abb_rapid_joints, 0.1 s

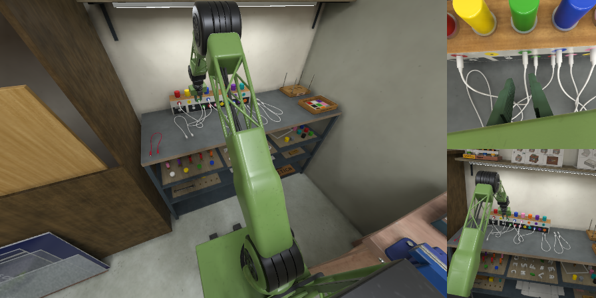R joints -1 42 85 -2 29 -7, 1053 13 128, 41 -1 -91, 15 -99 8, 28. Torso joints 584. Base. Camera 17 169 648, 67 -23 -71, -32 -95 0
MoveAbsJ [-1.0,42.0,84.6,-1.9,29.0,-6.9], vmax, fine, tool0;
g_MoveTo 27.7;
Set_torso [583.7];
Set_base [0.0,0.0,0.0];

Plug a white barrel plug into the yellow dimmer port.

MoveAbsJ [-1.7,40.8,86.1,-1.4,33.5,-24.3], vmax, fine, tool0;
Set_base [-0.1,0.0,0.0];
